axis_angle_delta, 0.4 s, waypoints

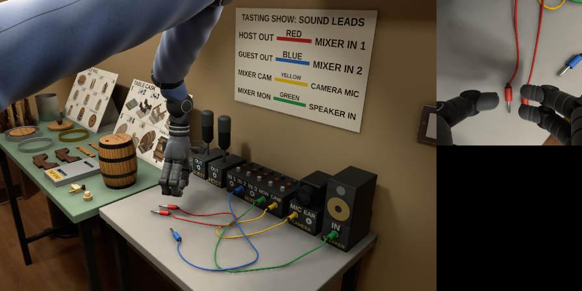R 704 44 58, -13 -8 -99, -82 -56 16, 26, tips 0 -25 158, 15 24 160, -15 24 160. Camera 195 -773 595, 59 72 -37, 77 -63 0

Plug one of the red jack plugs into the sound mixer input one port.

position: -0.7 0.0 -5.3; rotation: -0.14 -0.03 0.99 5.9; gripper: 2.6; thumb: 0.0 0.0 0.0; index: 0.0 0.1 0.0; middle: 0.0 0.1 0.0
